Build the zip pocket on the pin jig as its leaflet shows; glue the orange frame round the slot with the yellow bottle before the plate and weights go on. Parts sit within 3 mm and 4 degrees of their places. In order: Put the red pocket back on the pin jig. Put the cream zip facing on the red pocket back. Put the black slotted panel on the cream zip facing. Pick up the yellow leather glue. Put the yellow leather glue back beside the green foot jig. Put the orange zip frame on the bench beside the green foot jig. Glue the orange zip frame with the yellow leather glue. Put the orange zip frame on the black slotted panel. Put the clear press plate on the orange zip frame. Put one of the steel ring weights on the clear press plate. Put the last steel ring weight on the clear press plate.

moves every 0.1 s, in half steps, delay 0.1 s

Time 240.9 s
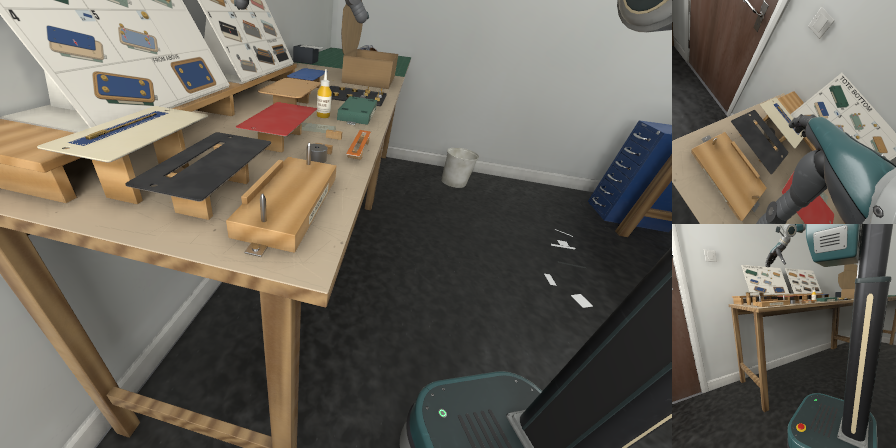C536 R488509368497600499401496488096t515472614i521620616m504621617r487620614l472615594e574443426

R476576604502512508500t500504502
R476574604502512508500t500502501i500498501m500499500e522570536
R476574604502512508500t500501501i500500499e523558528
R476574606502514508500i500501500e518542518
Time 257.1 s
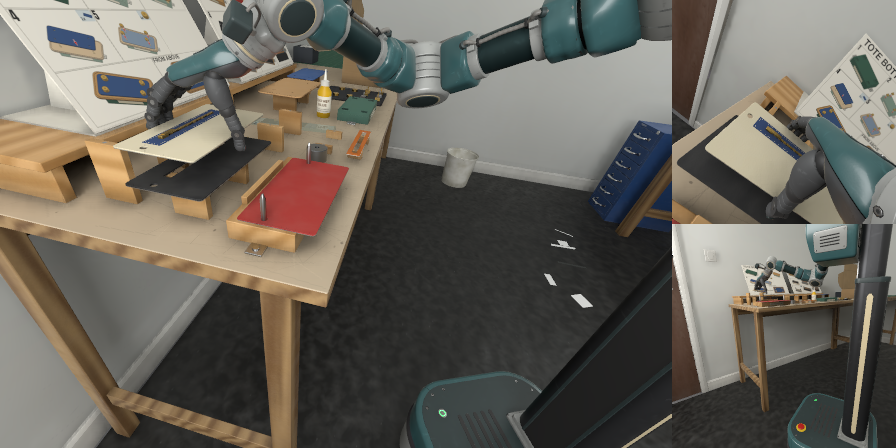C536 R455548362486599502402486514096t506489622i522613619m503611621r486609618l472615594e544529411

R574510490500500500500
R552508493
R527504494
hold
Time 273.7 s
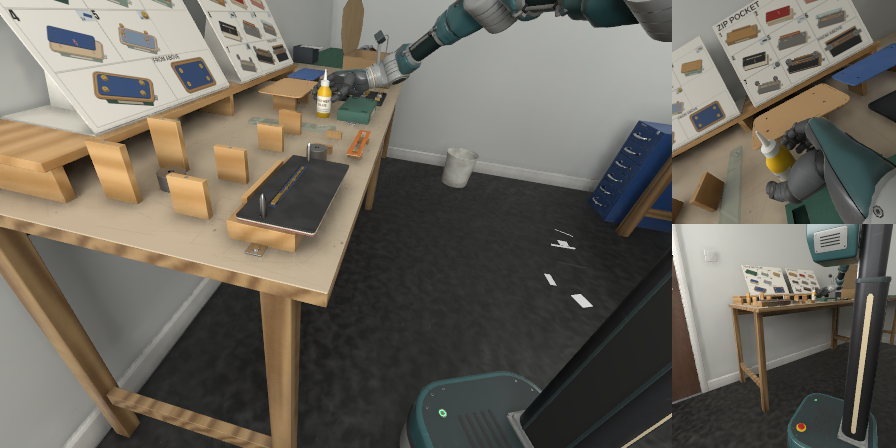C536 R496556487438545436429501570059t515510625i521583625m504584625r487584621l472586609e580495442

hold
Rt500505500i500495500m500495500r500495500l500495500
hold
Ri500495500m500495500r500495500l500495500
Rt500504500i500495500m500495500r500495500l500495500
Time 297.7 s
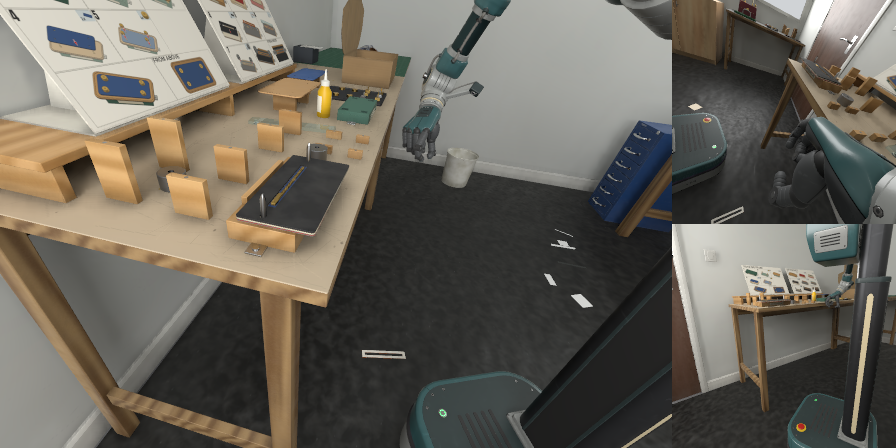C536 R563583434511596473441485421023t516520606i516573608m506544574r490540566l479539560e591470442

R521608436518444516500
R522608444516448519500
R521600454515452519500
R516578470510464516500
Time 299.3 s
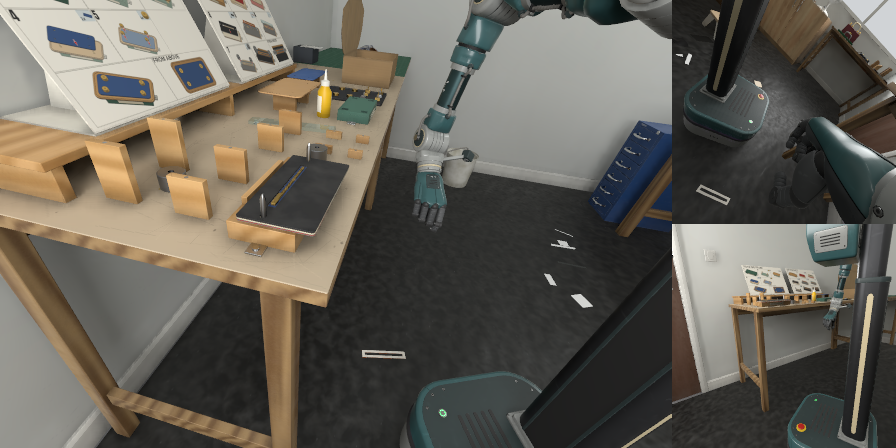C536 R569618418500600496497496400023t516520606i516573608m506544574r490540566l479539560e582492443

R502504498
R502510498e502508500
R502518500e502516500
R500528500e502526500
R500536500e500534500
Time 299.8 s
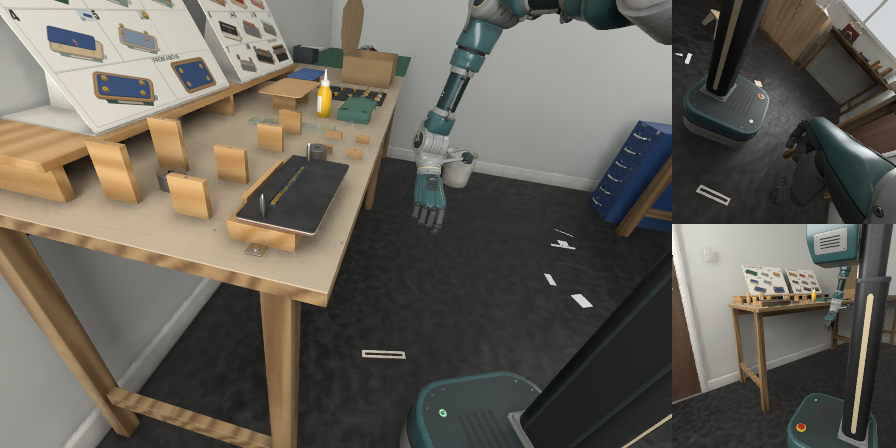C536 R569620418500600496497496400023t516520606i516573608m506544574r490540566l479539560e582494443

R500546498e498544500
R500552498e498550498
R500552498e498550500
R500548498e500546500
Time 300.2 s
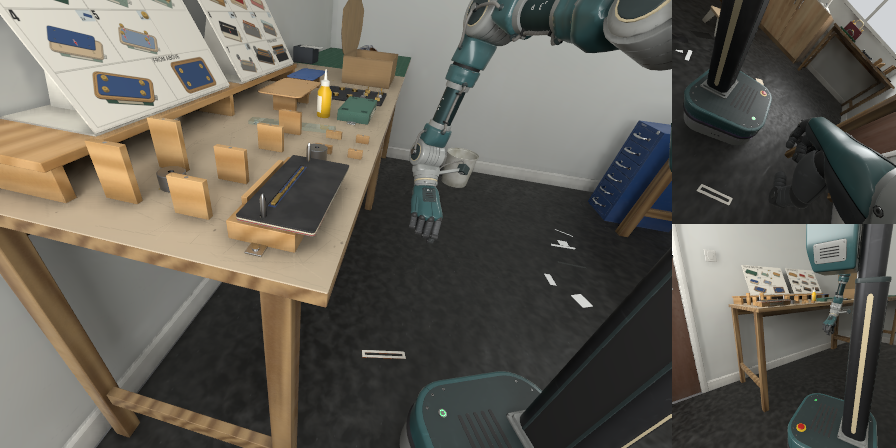C536 R569629418500600496497496400023t516520606i516573608m506544574r490540566l479539560e582503443

R502548500e500544500
R502544500e500542500
R502544500e500540500
R500540498e500538500
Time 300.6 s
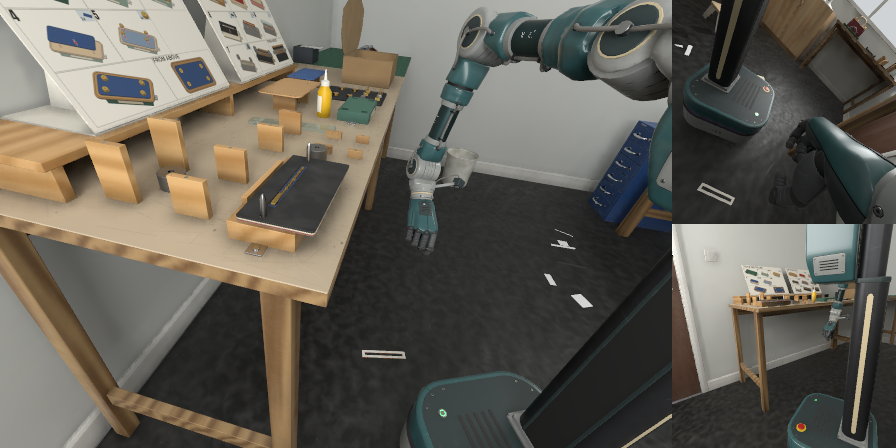C536 R569638418500600496497496400023t516520606i516573608m506544574r490540566l479539560e582513442

R500540498e500538500
R500540498e500538500
R502542500e500538500
R502538500e502534500
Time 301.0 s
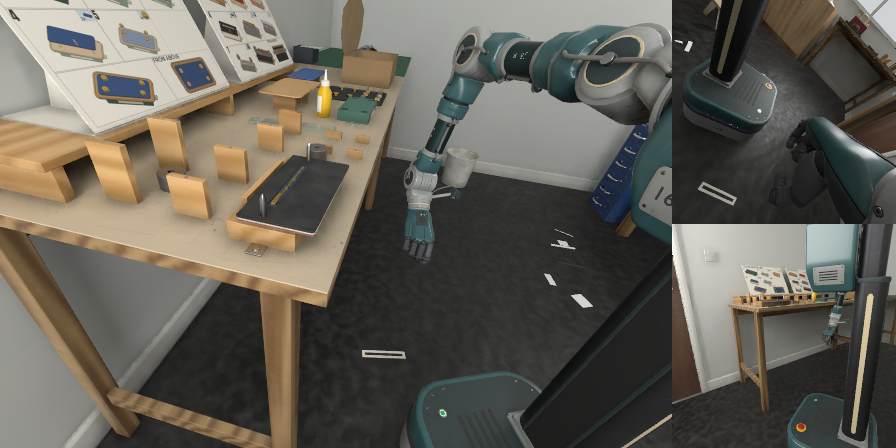C536 R569647418500600496497496400023t516520606i516573608m506544574r490540566l479539560e582521442

R502540500e502538500
R500540498e502540500
R500544498e500542500
R500542500e500540500
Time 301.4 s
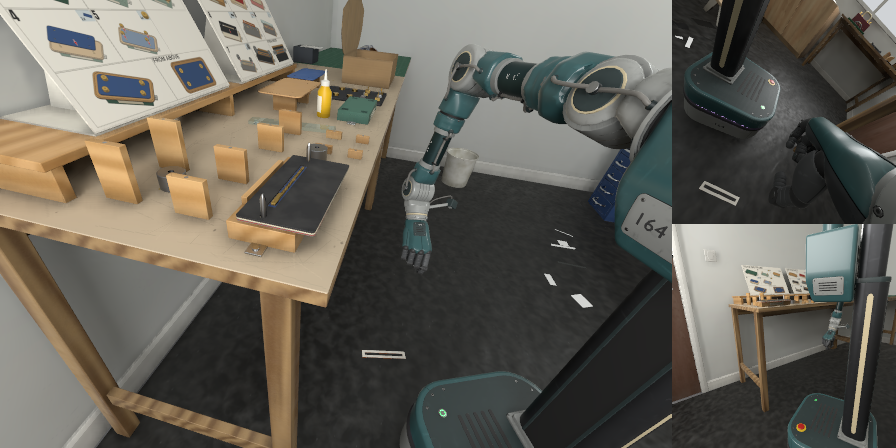C536 R570655418500600496497496400023t516520606i516573608m506544574r490540566l479539560e582530443

R500540500e500538500
R500538500e502536500
R500542498e500540500
R502542498e500540500
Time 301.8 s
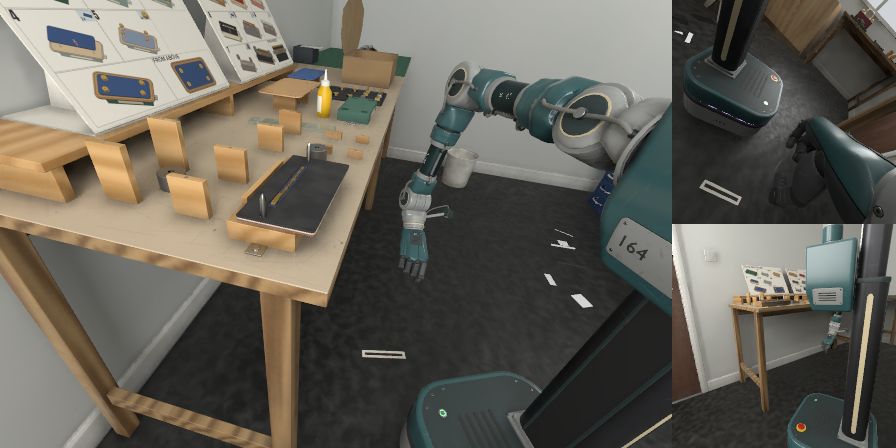C536 R569663418500600496497496400023t516520606i516573608m506544574r490540566l479539560e582538443

R500542498e500540500
R500542500e500540500
R500542500e500540500
R500540500e500538500
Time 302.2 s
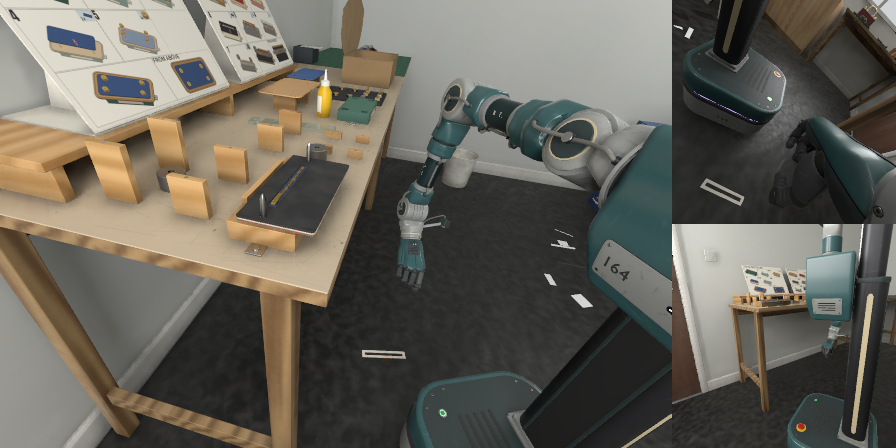C536 R569672418500600496497496400023t516520606i516573608m506544574r490540566l479539560e582547442

R502538500e502536500
R500536500e502534502
R500530498e504530501
R500522498e504520501
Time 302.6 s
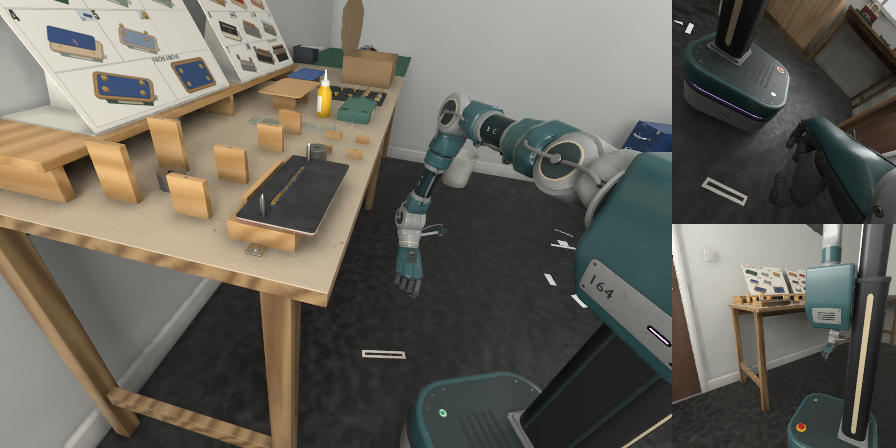C536 R570680418500600496497496400023t516520606i516573608m506544574r490540566l479539560e582554443

R500514500
R500506500
hold
hold
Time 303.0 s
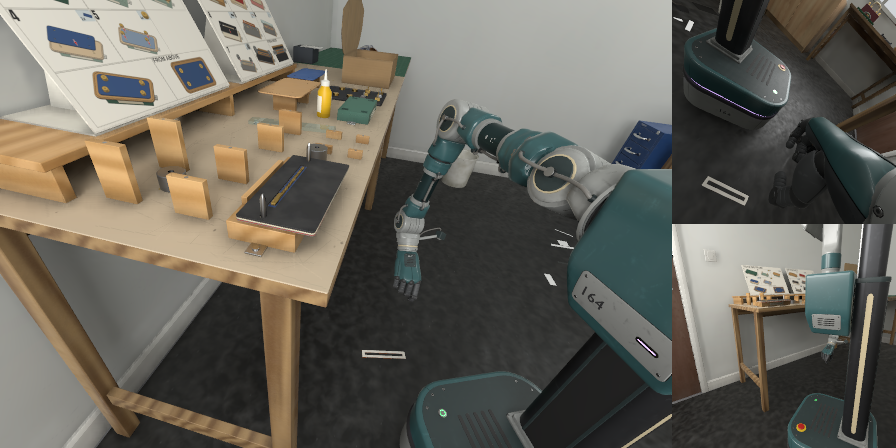C536 R569682418500600496497496400023t516520606i516573608m506544574r490540566l479539560e583557443

hold
hold
R500508500e500504500
R500516500e500512500
R500524498e500522500
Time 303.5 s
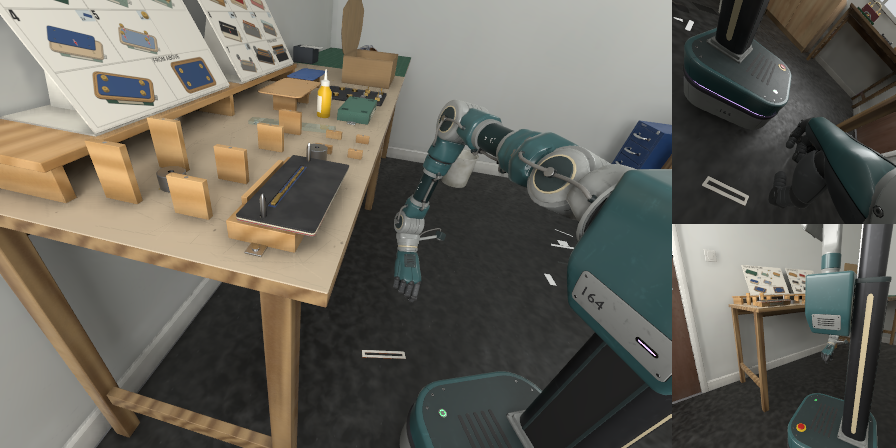C536 R570683418500600496497496400023t516520606i516573608m506544574r490540566l479539560e583558443

R500532498e500530500
R500542500e500540500
R500550500e498548500
R502554500e498552498
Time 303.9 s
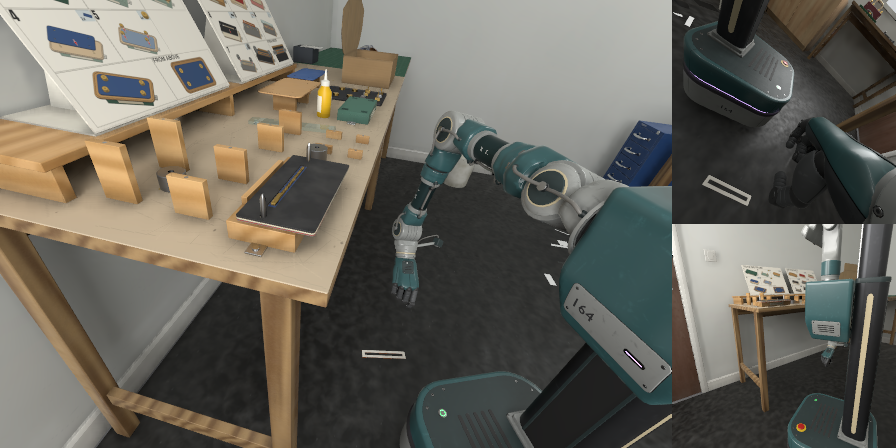C536 R569691418500600496497496400023t516520606i516573608m506544574r490540566l479539560e582564443

R502548500e498546500
R502544500e500542500
R500542500e500540500
R500542498e500538500
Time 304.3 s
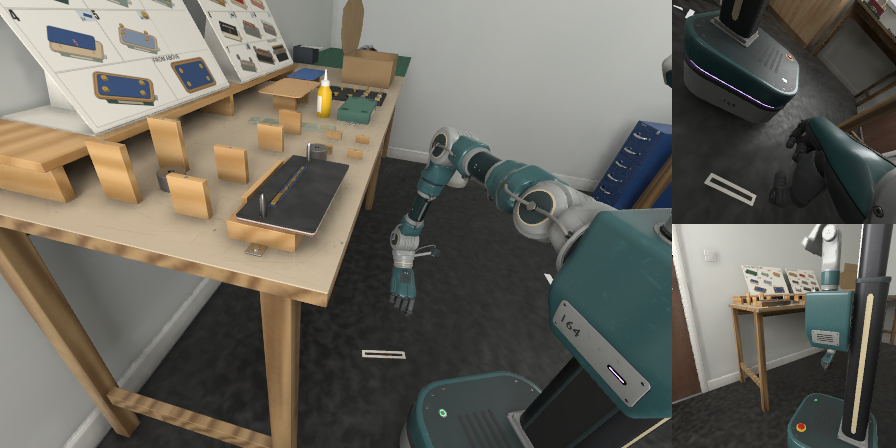C536 R570700418500600496497496400023t516520606i516573608m506544574r490540566l479539560e582574442

R500540498e500536500
R500538498e500536500
R500536500e502534500
R500540500e502538500
